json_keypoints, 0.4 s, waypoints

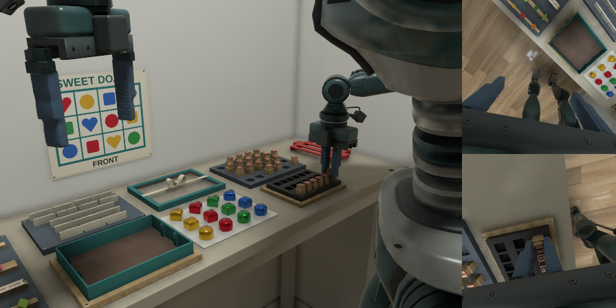R 169 -427 43, 0 0 -100, -87 49 0, 17. L 383 162 296, 0 0 -100, 0 -100 0, 110. Base. Camera 91 515 398, 32 -89 -32, -94 -34 -1
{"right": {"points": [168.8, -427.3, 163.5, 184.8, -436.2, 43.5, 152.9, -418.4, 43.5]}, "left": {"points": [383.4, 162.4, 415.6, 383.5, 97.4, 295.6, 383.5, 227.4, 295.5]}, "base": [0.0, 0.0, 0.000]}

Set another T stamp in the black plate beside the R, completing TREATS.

{"right": {"points": [168.5, -427.1, 153.4, 177.1, -431.9, 33.4, 159.7, -422.2, 33.4]}, "left": {"points": [383.5, 162.4, 415.5, 383.6, 97.3, 295.5, 383.6, 227.3, 295.5]}, "base": [-0.1, -0.1, 0.000]}
